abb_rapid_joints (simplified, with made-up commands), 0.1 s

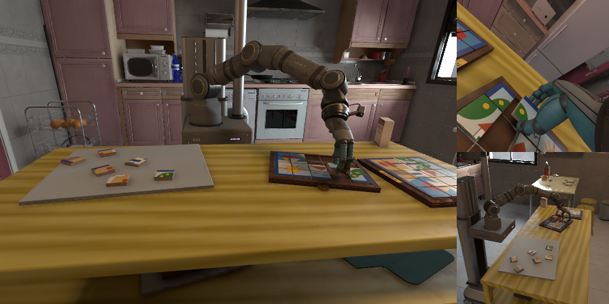R joints -49 58 -23 55 -17 46 64, 603 308 867, 5 -2 -100, 97 -25 5, 41, tips 13 11 105, 18 65 105, 3 65 105. Torso joints 490. Base. Camera 1123 -35 1095, -93 12 -33, 12 99 2
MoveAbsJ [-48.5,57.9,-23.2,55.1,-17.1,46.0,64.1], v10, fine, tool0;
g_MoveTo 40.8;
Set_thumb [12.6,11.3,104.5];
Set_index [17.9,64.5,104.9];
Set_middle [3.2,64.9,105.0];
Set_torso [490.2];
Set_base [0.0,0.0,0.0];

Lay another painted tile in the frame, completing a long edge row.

MoveAbsJ [-48.3,62.7,-23.8,48.5,-16.8,49.5,66.9], v300, fine, tool0;
g_MoveTo 25.9;
Set_thumb [12.7,16.5,104.0];
Set_index [17.8,61.4,104.5];
Set_middle [3.3,63.6,105.0];
Set_base [0.0,0.1,0.0];
